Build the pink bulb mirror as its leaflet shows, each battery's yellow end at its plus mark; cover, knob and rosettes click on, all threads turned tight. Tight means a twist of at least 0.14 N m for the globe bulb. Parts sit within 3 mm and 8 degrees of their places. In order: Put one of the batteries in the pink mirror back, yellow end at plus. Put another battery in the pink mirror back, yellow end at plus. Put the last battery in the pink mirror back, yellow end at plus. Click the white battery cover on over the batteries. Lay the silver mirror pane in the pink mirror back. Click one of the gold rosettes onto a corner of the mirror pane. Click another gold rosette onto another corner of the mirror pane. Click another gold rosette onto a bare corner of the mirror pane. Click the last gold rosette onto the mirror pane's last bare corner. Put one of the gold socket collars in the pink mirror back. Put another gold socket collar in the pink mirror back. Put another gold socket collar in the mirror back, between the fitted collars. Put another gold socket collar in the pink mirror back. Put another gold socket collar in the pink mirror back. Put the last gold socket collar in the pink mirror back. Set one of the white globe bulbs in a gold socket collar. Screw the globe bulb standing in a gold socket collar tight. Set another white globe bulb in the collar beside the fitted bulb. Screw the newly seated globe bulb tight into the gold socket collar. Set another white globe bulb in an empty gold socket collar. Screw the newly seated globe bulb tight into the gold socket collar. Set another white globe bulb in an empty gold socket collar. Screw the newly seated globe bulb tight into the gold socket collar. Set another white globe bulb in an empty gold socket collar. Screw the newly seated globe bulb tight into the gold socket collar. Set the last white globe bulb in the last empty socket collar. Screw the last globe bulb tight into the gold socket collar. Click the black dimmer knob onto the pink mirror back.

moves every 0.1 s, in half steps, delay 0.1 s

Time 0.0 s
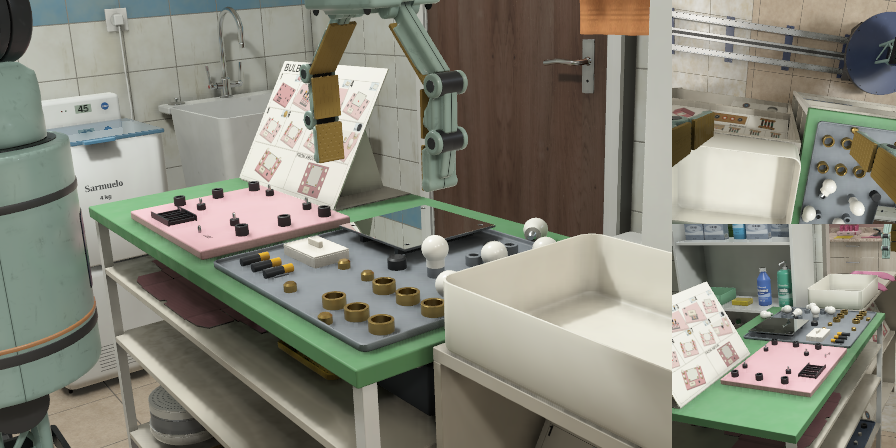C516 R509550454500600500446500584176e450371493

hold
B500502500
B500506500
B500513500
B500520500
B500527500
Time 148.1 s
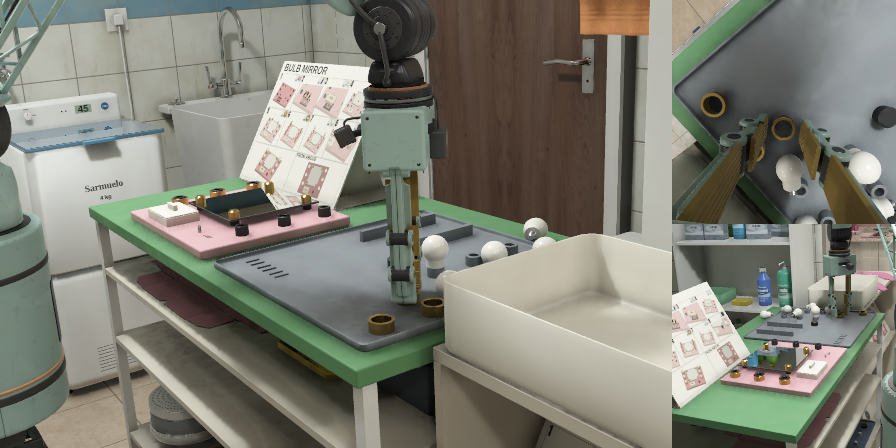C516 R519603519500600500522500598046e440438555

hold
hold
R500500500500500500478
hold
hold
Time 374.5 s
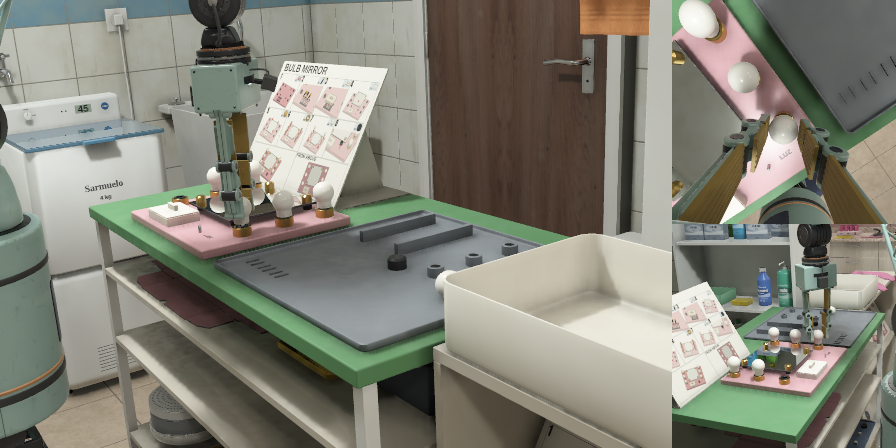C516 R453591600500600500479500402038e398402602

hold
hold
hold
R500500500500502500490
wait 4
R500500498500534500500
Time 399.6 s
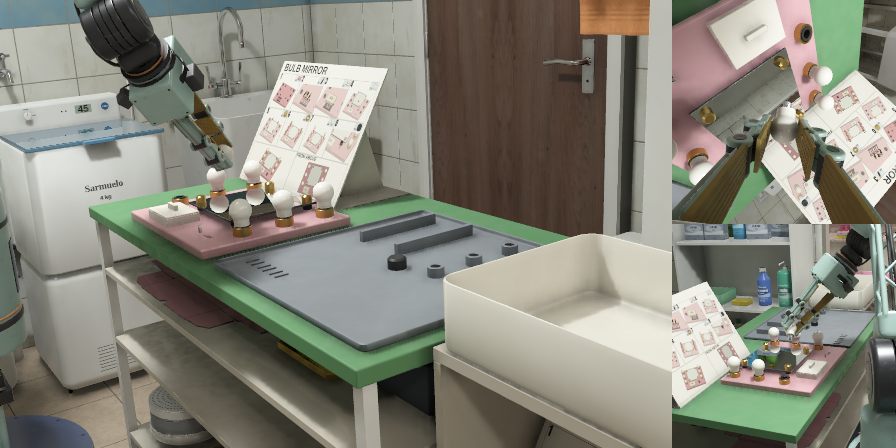C516 R441574634530572563490437577037e361417622

R463498538500436467500
R463498538500436467500
R462500536501438465500
R462500536505438464500
R462500536508438466500
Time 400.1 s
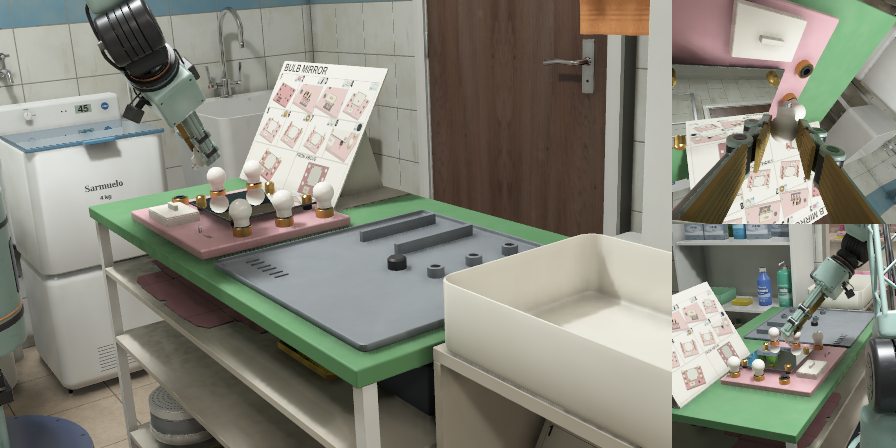C516 R431574644513568573432453556037e365419621

R464498535510436466500
R462498536512436465500
R464500535514440465500
R462502536518440466500
R464506534518442466500
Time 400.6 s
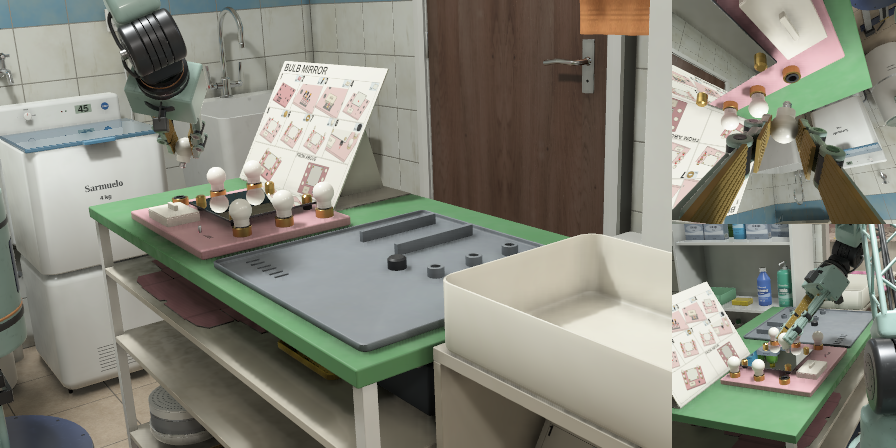C516 R421573653492561579402480506037e372424622

R472534526513454475500
R481564518509470484500
R493570507
R498556500502496498500
R500534498
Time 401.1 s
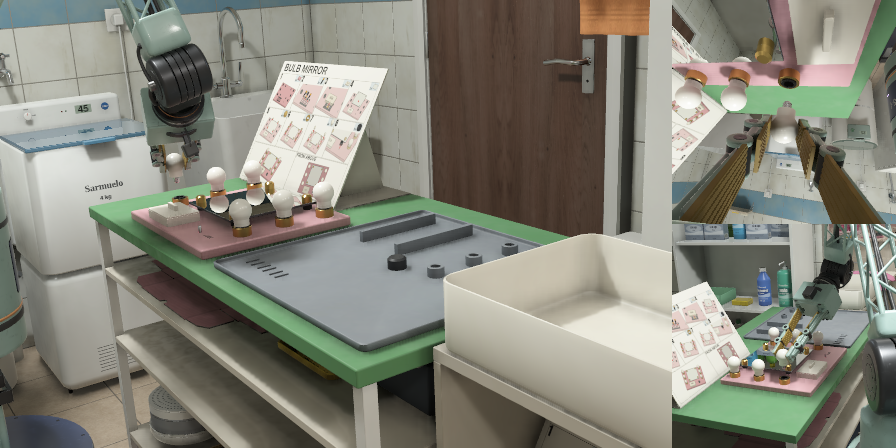C516 R415584659476555580405501470037e385434620

R500516500
hold
hold
hold
hold
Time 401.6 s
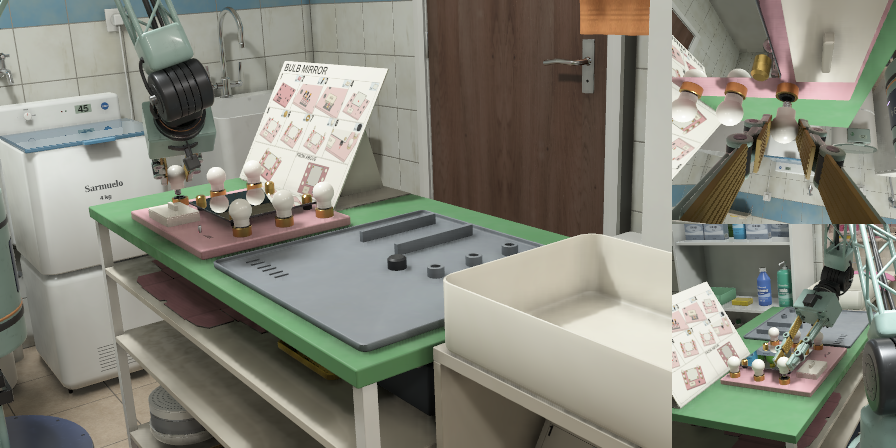C516 R415588659476556579405502470037e387436619

R500502500
R502504500
R502508500
R500510500
R500512500
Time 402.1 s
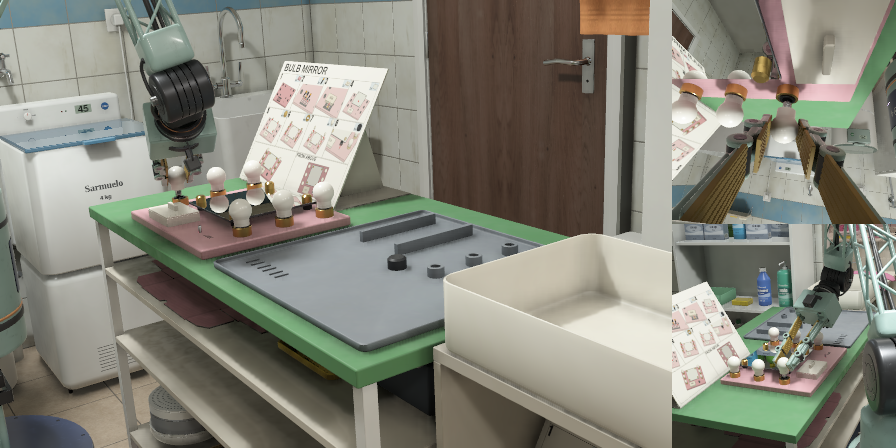C516 R415589659476556579405502470037e388437619

R500510500
hold
hold
R500500500500500500500
hold
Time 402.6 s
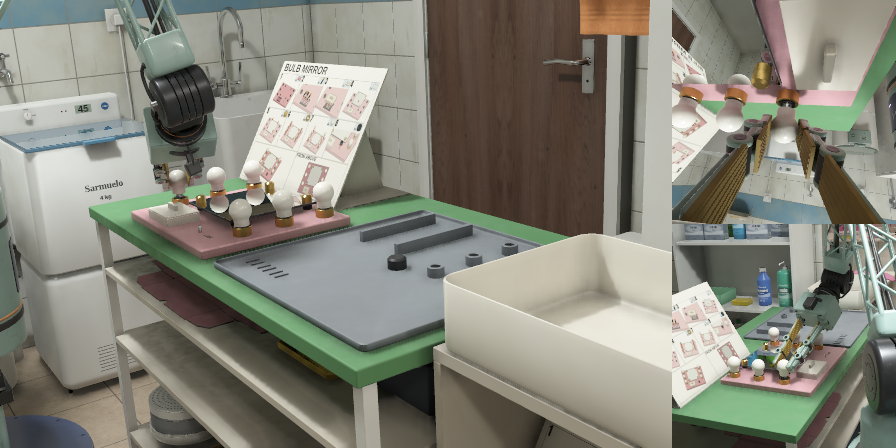C516 R416591659476556579405502470037e389438618

hold
hold
R500500500500500500513
R498502500
hold
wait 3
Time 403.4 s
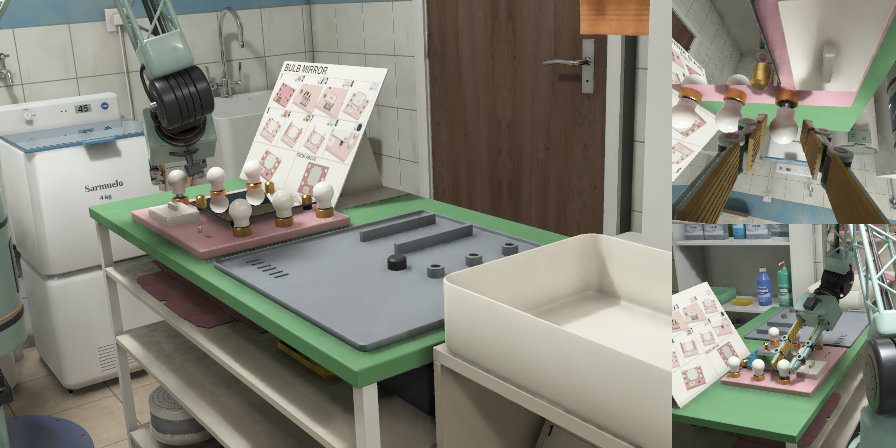C516 R415591659477556579405502470050e389438618

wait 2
R498498502481494487500
R499498504462486473500
R496492509452480464500
R501496504450478465500
R499496504449478469500
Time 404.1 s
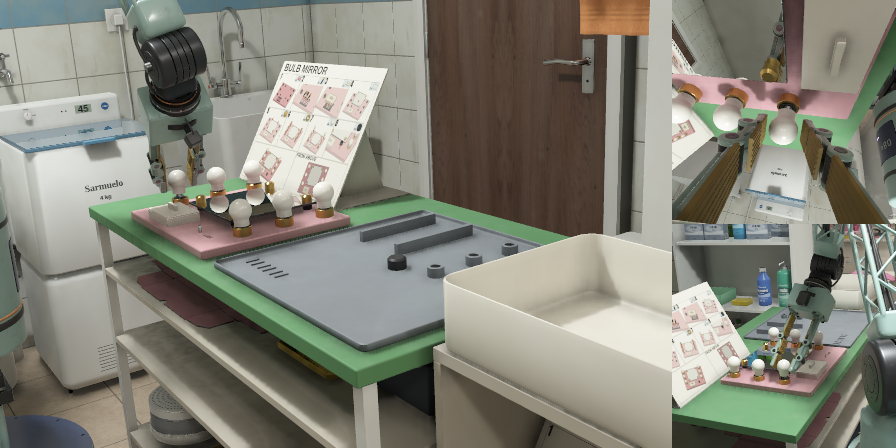C516 R415591660483580558410512457050e376421636

R499496504450476471500
R499496504448474473500
R497496505448474475500
R499498506453478481500
R501498506458480484500
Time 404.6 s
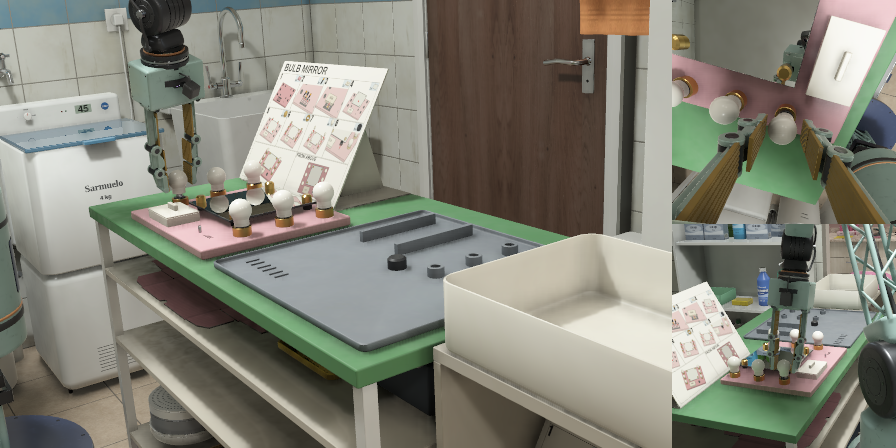C516 R414590661495598517425507435050e359406660

R503500506465482488500
R501498504478490492500
hold
hold
hold
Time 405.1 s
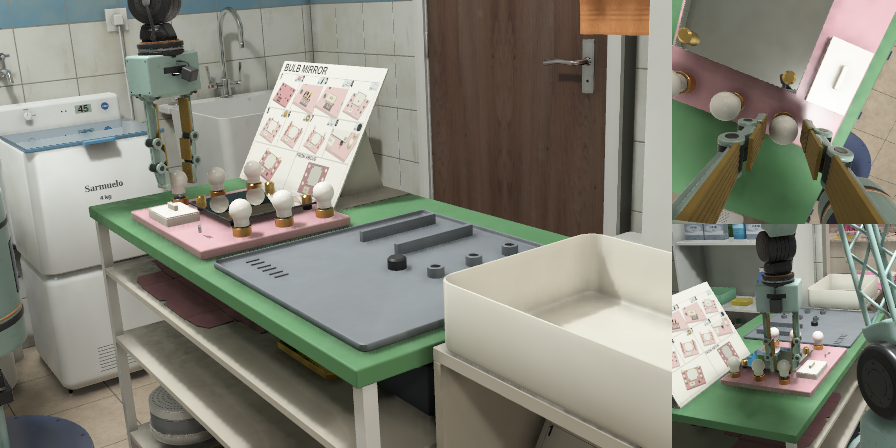C516 R415590662500600500430500428050e355404668

R500500500500500502481
R500500502
hold
hold
hold
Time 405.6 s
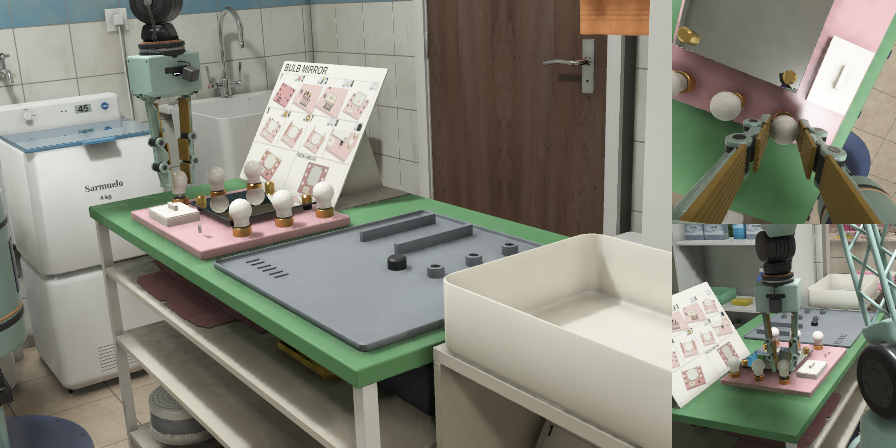C516 R415590662500600500430500428037e355404668

hold
hold
R500500500500500500490
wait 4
R500500500500534500500
R500502500500568500500
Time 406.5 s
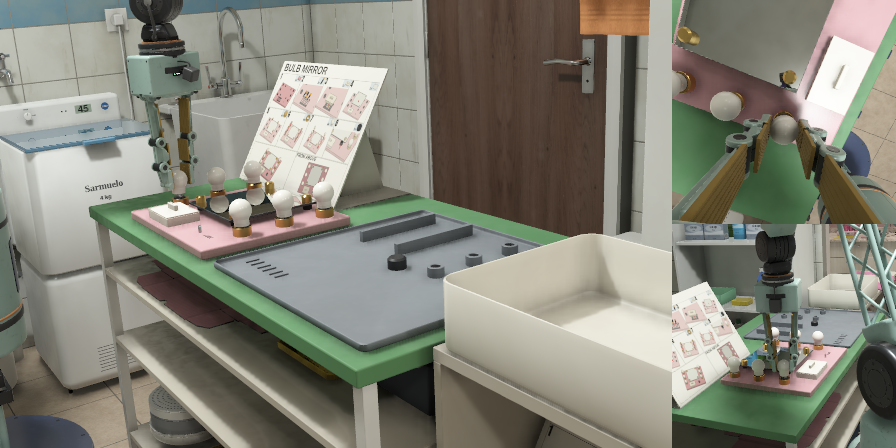C516 R415590662500600500429500430037e355404668

R500502500500582500500
R500502500500582500500
R500502500500584500500
R500502500500584500500
R500502500500582500500
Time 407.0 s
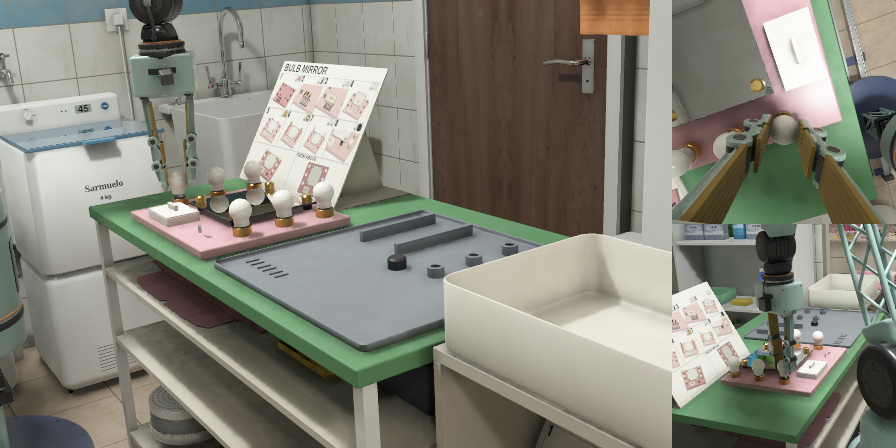C516 R415590662500600500400500499037e355404668

R498502500500582500500
R498502500500584500500
R498502500500584500500
R498502500500584500500
R498502500500582500500
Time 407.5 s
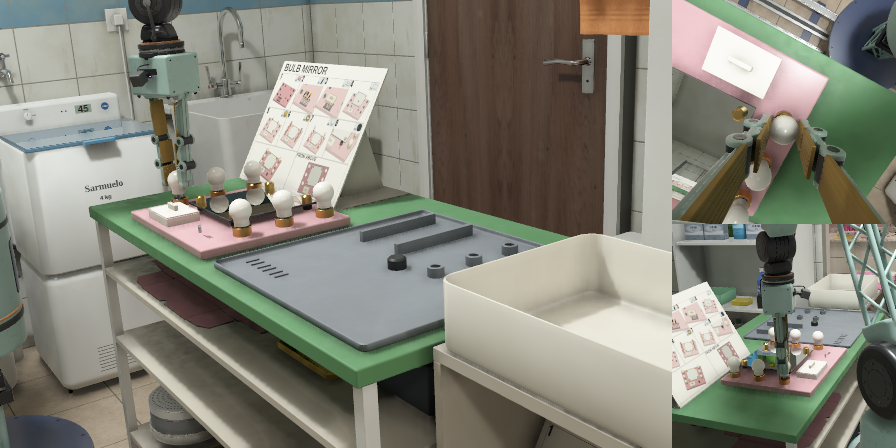C516 R415590662500600500427500568037e355404668

R498502500500584500500
R498502500500584500500
R498502500500582500500
R498502500500582500500
R498502500500584500500
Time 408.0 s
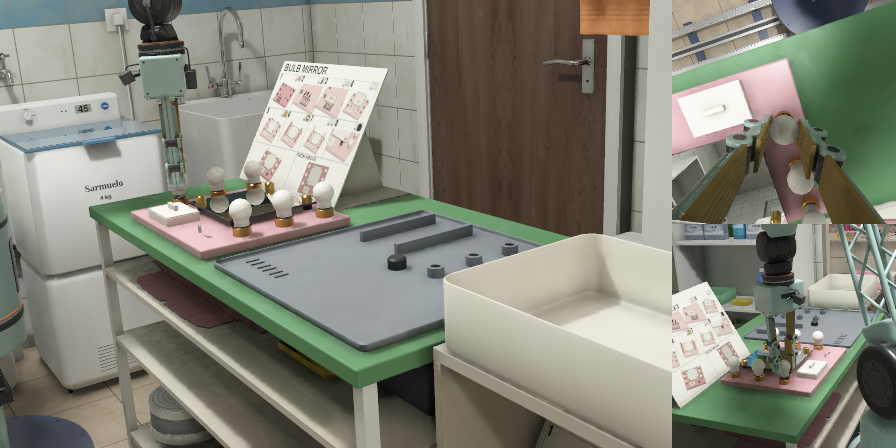C516 R415590662500600500503500600037e355404668

R498502500500584500500
R498502500500584500500
R498502500500582500500
R498502500500582500500
R498502502500584500500
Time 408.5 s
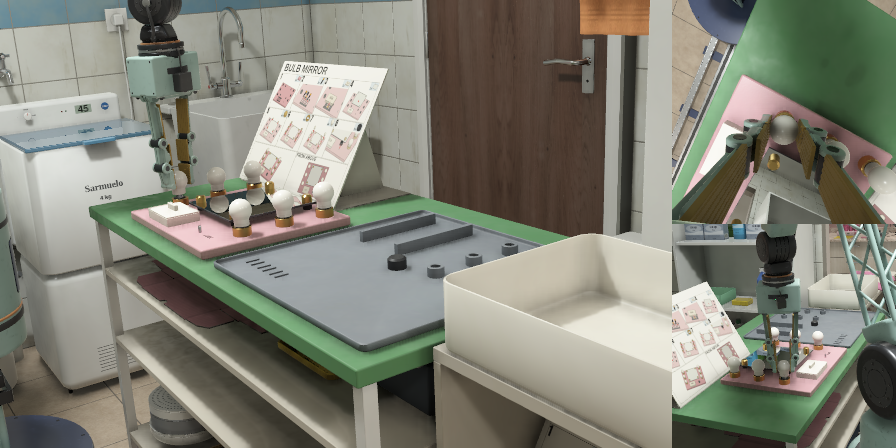C516 R415590662500600500566500575037e355404668

R498502502500584502500
R498502500500582502500
R498502500500582500500
R498502500500584500500
R498502502500584500500
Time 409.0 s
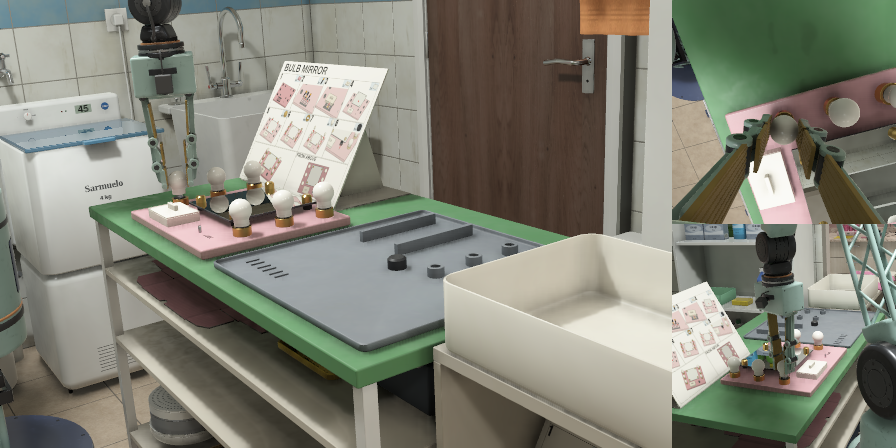C516 R415591662500600499600500508037e355404668

R498502502502584500500
R500502502502582500500
R500502500502582500500
R500502502500584500500
R500502502500584500500
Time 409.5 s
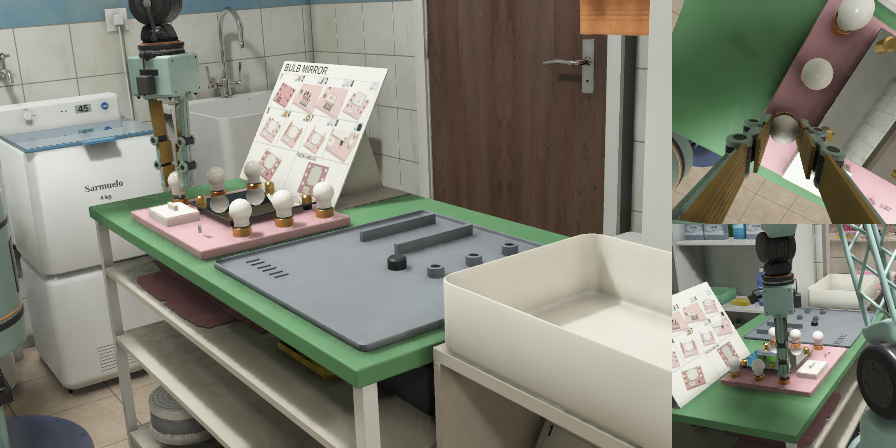C516 R415591662500600500577500436037e355404668

R500502502500582500500
R500502500500582500500
R500502500500578500510
R500502500500552500500
hold
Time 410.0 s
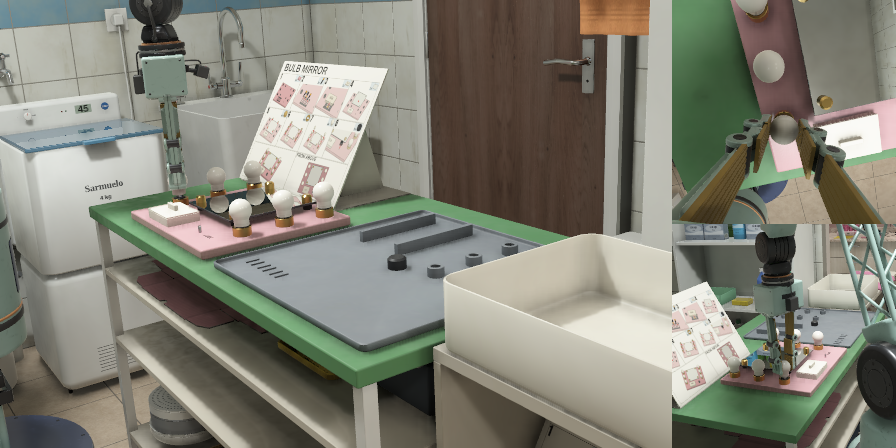C516 R415591662500600500511500401044e356404668

R500500500500502500500
hold
hold
hold
R500500500500466500500
R500500500500432500500
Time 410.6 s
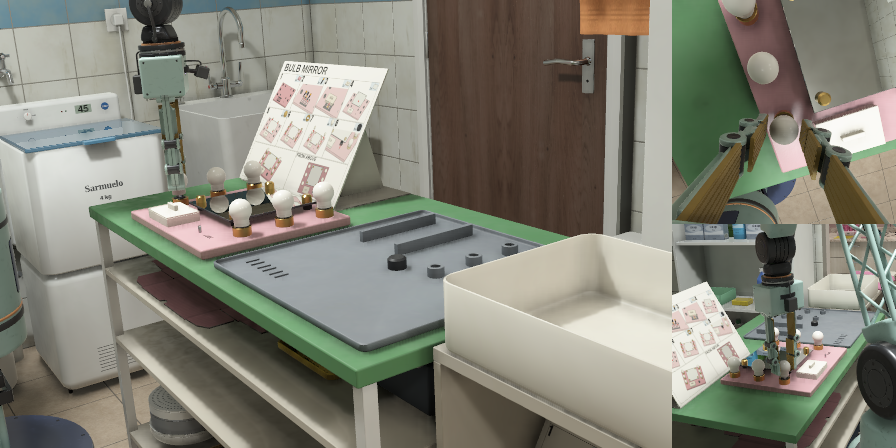C516 R415591662500600500510500401047e356404668

R500500500500416500500
R500500500500414500500
R500500500500414500500
R500500500500416500500
R500500500500418500500
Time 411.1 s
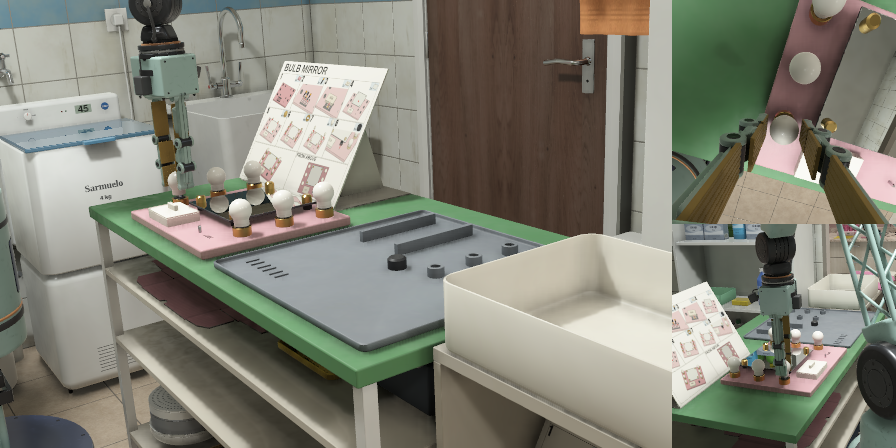C516 R415591662500600500578500437047e356404668

R500500500500416500500
R500500500500416500500
R500500500500416500500
R500500500500416502500
R500500500500416502500
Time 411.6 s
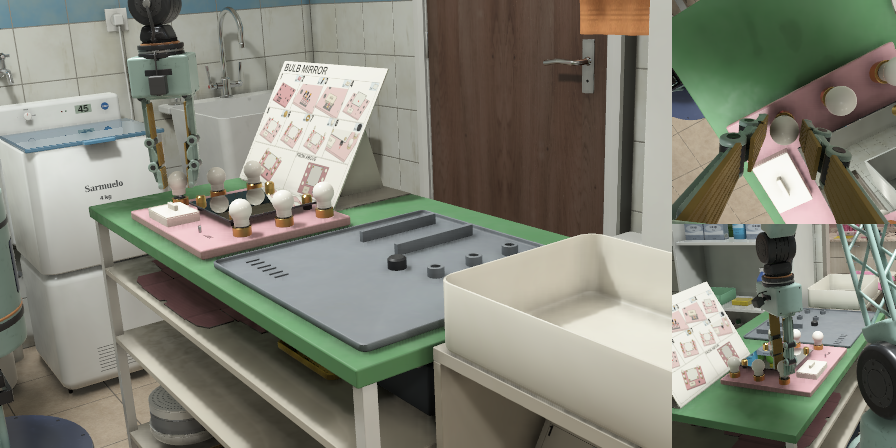C516 R415591662500600500600500502047e355404668

R500500500500416500500
R500500500500416500500
R500500500500418500500
R500500500500418500500
R500500500500416500500
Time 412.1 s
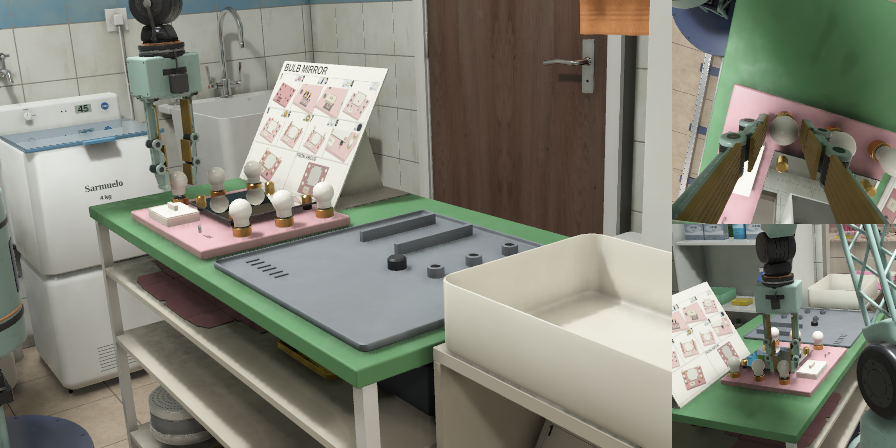C516 R415591662500600500564500577047e356404668

R500500500500416500500
R500502500500416500500
R500500500500416500500
R500500500500416500500
R500500500500416500500
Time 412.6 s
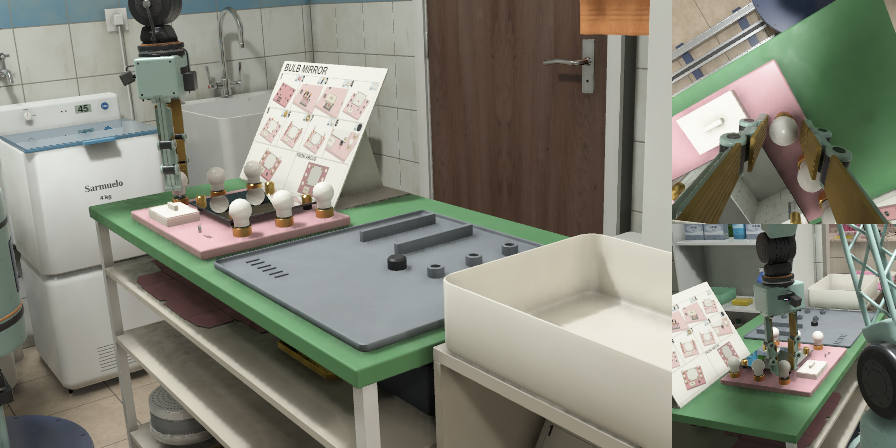C516 R415591662500600500492500600047e356404668

R500500500500416500500
R500500500500416500500
R500500500500416500500
R500500500500416500500
R500500500500418500500
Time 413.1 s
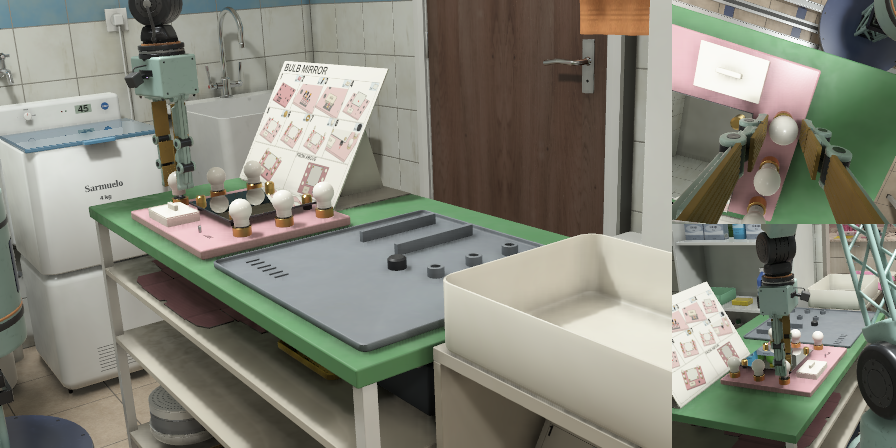C516 R415591662500600500429500570047e356404668

R500500500500416500500
R500500500500416500500
R500500500500416500500
R500500500500416500500
R500500500500416500500
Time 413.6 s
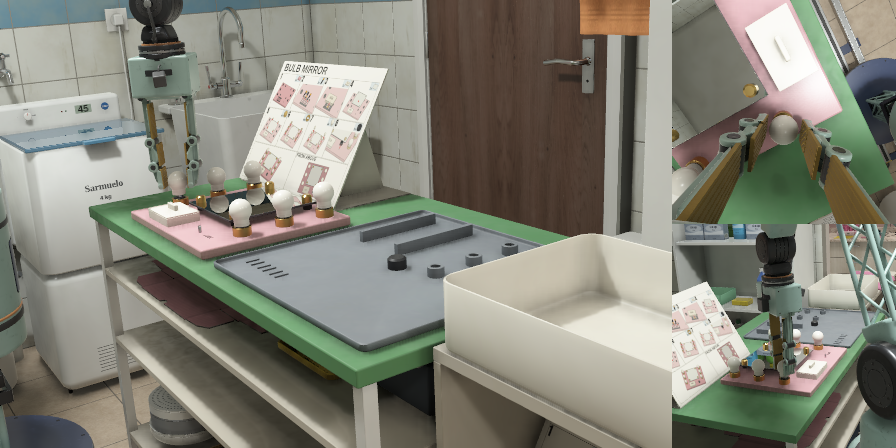C516 R415591662500600500400500500047e356404668

R500500500500418500500
R500500500500418500500
R500500500500416500500
R500500500500416500500
R500500500500416500500
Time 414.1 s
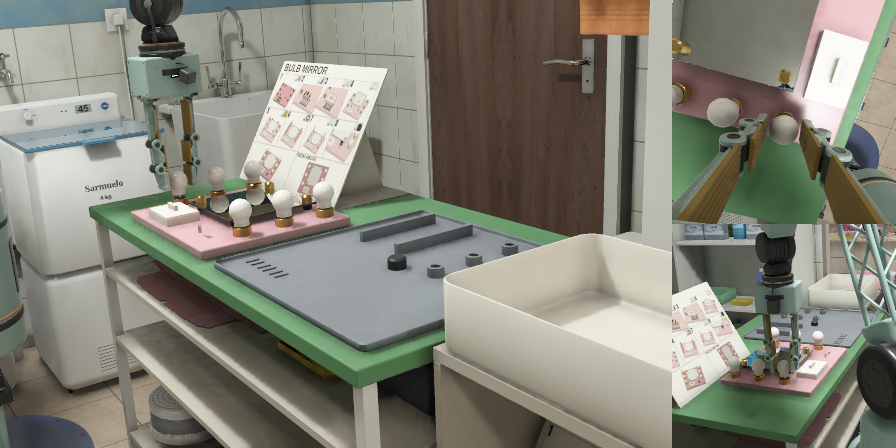C516 R415591662500600500428500430047e356404668

R500500500500426500484
R500500500500458500500
hold
R500500500500500500500
hold
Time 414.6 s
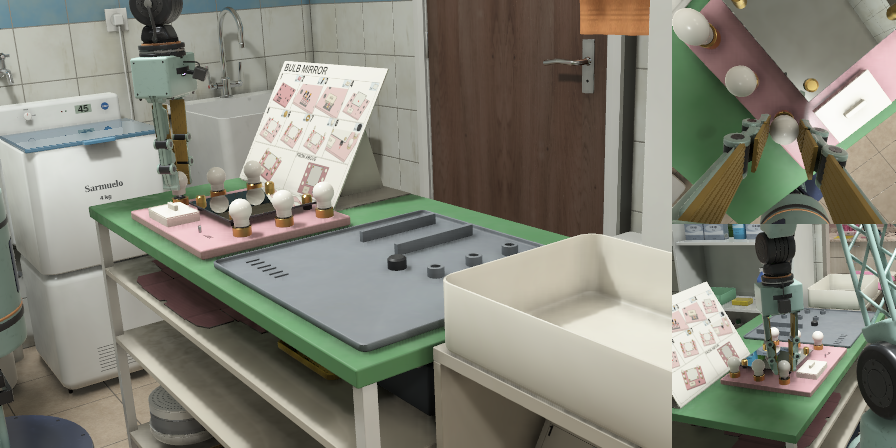C516 R415591662500600500471500404038e356404668

hold
hold
R500500500500500500490
hold
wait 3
R500500500500534500500
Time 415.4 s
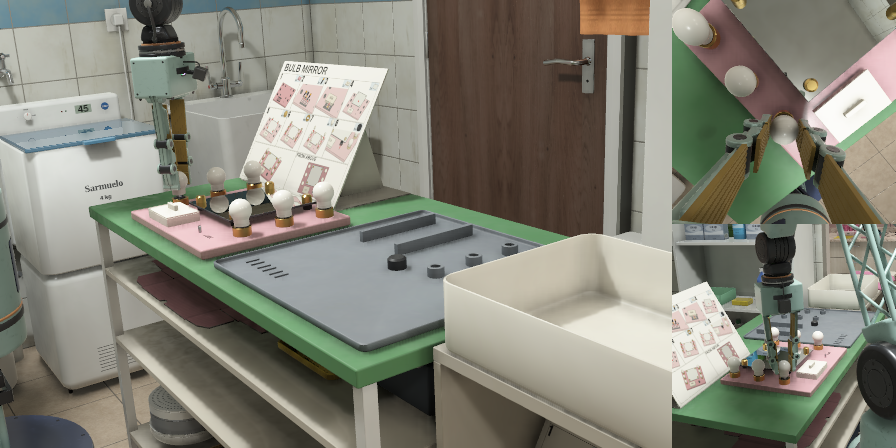C516 R415591662500600500471500404037e356404668

R500500500500570500500
R500500500500584500500
R500500500500584500500
R500500500500584500500
R500500500500584500500
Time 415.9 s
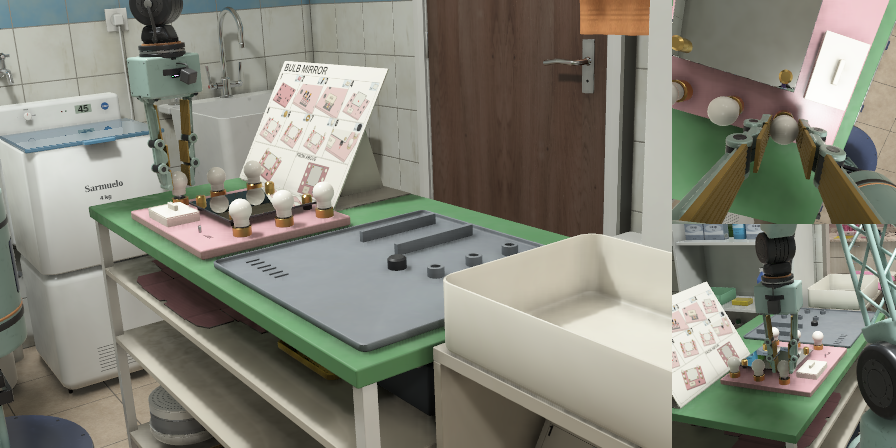C516 R415591662500600500420500441037e356404668

R500500500500584500500
R500500500500584500500
R500500500500584500500
R500500500500584500500
R500500500500584500500
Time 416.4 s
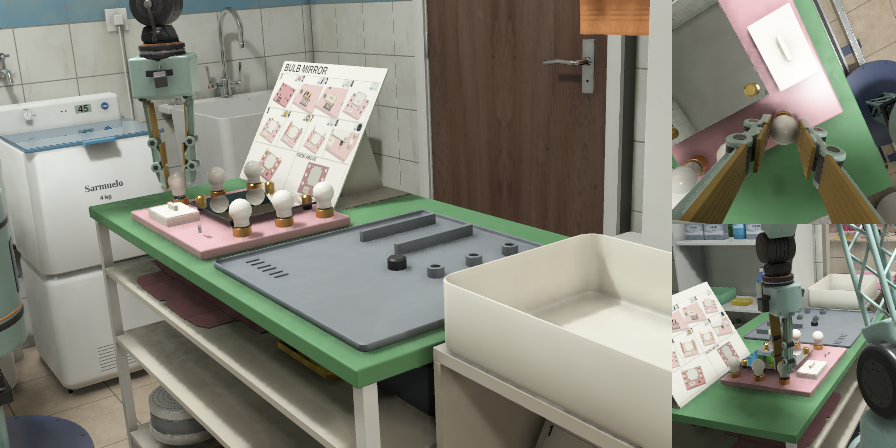C516 R415591662500600500401500514037e356404668

R498500500500584500500
R498500500500584500500
R498500500500584500500
R498500500500584500500
R498500500500584500500
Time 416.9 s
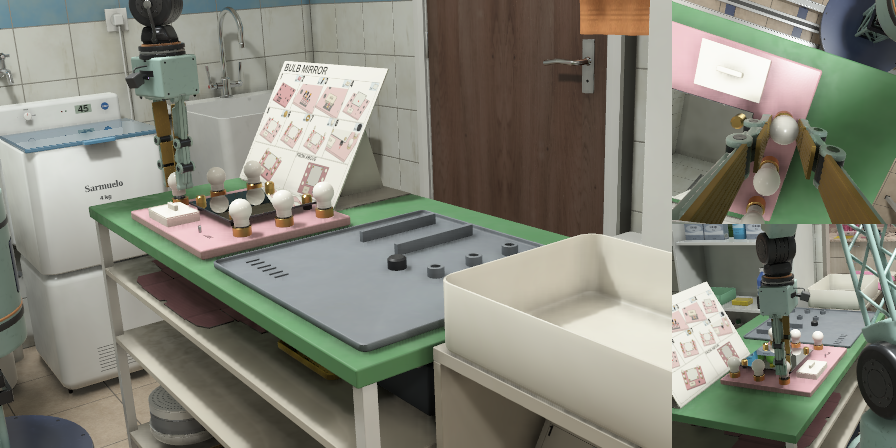C516 R415591662500600500446500584037e356404668

R498500500500584500500
R498500500500584500500
R498500500500584500500
R498500500500584500500
R498500500500584500500
